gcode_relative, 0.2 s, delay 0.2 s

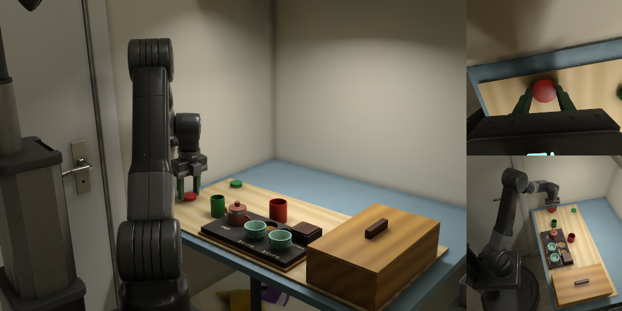R 430 450 32, -1 9 -100, 100 6 0, 47. Base. Camera -339 -805 641, 57 76 -32, 79 -61 -3

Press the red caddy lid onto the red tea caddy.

G91 G1 X0.5 Y-1.9 Z12.7 A0.0 B0.0 C0.0 S37.9
